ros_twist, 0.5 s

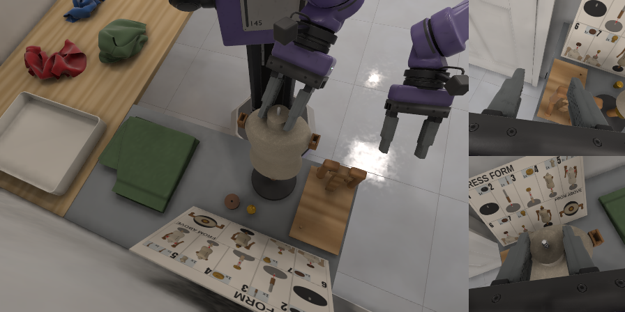R 514 -17 1148, 62 -39 -68, -54 -84 0, 42. L 534 238 1039, 75 -14 -64, -19 -98 0, 57. Base. Camera 757 -38 1559, -38 -12 -92, -3 99 -12

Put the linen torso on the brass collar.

right_twist: {linear: {x: 0.001, y: 0.000, z: -0.073}, angular: {x: 0.00, y: 0.00, z: 0.00}}
right_gripper: {position: 0.032}
left_twist: {linear: {x: 0.000, y: 0.000, z: 0.000}, angular: {x: 0.00, y: 0.00, z: 0.00}}
left_gripper: {position: 0.057}
cmd_vel: {linear: {x: 0.000, y: 0.000}, angular: {z: 0.000}}
